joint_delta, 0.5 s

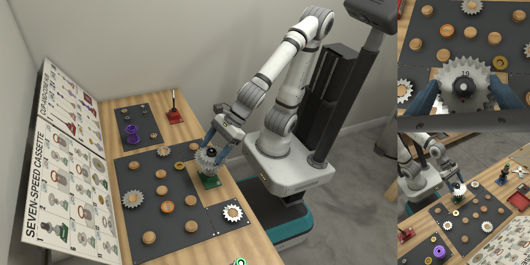R joints -25 -14 133 -21 27 -149, 449 143 139, 59 10 -80, 17 -99 0, 78. Torso joints 320. Camera 721 701 762, -28 -70 -66, -94 35 3

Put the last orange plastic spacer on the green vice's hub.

R502503495512505488512
